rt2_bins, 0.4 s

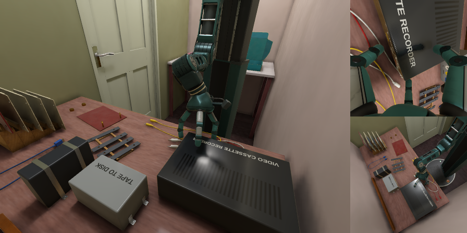R 425 219 91, 38 28 -88, 87 -43 24, 119, tips 0 -68 152, 59 34 153, -59 34 153. Base. Camera 792 462 438, -62 -59 -52, -70 72 1

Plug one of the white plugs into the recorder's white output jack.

0 137 143 124 128 128 128 49 128 128 128 128 128 128 128 128 128 128 128 128
